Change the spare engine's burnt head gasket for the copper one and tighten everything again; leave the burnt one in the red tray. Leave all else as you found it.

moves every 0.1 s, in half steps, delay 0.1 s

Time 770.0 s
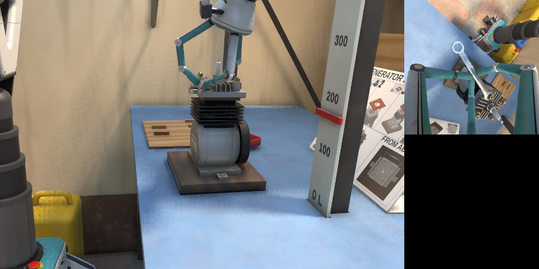C516 R500539434469593519470471591006t500496666i515509669m494503667e440468382

R513498505498480498500
R513498506500480498500
R511498508500480500500
R511496508500480500500
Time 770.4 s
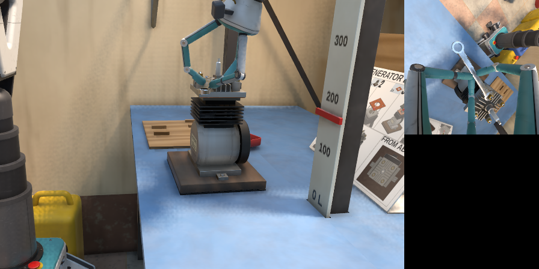C516 R503539434468593515459472587006t500496666i515509669m494503667e444467386

R511496508500480500500
R507496507
R499498508500496500500
R492498509
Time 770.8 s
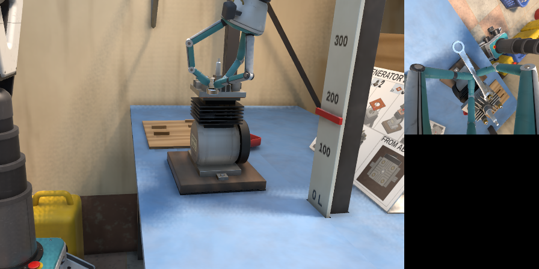C516 R504539435466593512451471583006t500496666i515509669m494502667e446467389

R492498511500504498500
R492496511
R494496511
R494498509498500500500
